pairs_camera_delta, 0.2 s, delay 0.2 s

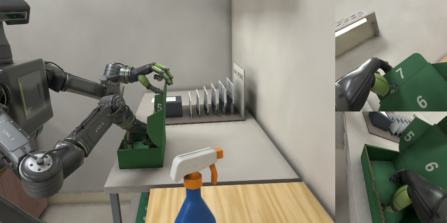R -87 139 1056, 7 95 30, 73 -25 63, 71, tips 15 3 125, 23 88 126, 6 90 125, -10 41 61, -21 40 55. L -9 -85 1039, 76 64 -13, -52 71 48, 30, tips 15 -25 124, 23 -70 125, 6 -69 125, -10 -40 66, -22 -39 60. Base. Camera 1272, -7 -95 -29

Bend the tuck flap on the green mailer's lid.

R: position x=-1 y=+16 z=+3 rotation rx=-0.8 ry=-0.2 rz=+0.9 grip=-2 thumb thumb_x=+0 thumb_y=+2 thumb_z=+0 index index_x=+0 index_y=+0 index_z=+0 middle middle_x=+0 middle_y=+0 middle_z=+1 ring ring_x=-1 ring_y=+0 ring_z=+2 little little_x=+0 little_y=+0 little_z=+2 | L: position x=+58 y=+32 z=+8 rotation rx=-2.5 ry=+3.1 rz=-4.6 grip=-8 thumb thumb_x=+0 thumb_y=-7 thumb_z=-2 index index_x=+0 index_y=+3 index_z=-1 middle middle_x=+0 middle_y=+3 middle_z=-2 ring ring_x=+0 ring_y=+0 ring_z=-1 little little_x=+1 little_y=+0 little_z=-1 | base forward=+0 left=+0 turn_left=+0.0
